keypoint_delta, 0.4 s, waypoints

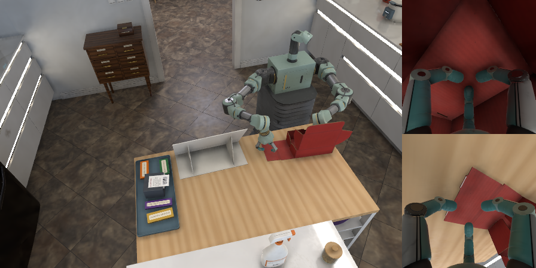R 316 1335 1133, 25 97 2, 96 -25 11, 49, tips 0 -33 134, 28 16 134, -28 16 134. L 589 1373 1156, 1 100 -1, 99 -1 -14, 25, tips 0 22 127, 18 -9 127, -17 -10 127. Base. Camera 1370, -6 72 69, 100 8 0

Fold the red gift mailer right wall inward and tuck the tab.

R492516497492500501501499502t500500500i501500500m499500500 L500515499514500501487500505t500506506i506496506m494496506 B500500500
